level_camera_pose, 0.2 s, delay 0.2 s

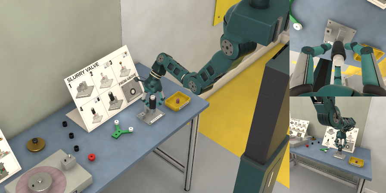R 41 1391 1582, 0 100 0, 81 0 58, 42, tips 0 -29 152, 26 15 153, -25 15 153. Base. Camera 1497, 0 65 76, 100 0 0
R510848646500600500581500558042t500500500i500500500m500500500 B500500500

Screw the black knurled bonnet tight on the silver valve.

R510848646500600500563500577019t500505500i496497500m503499500
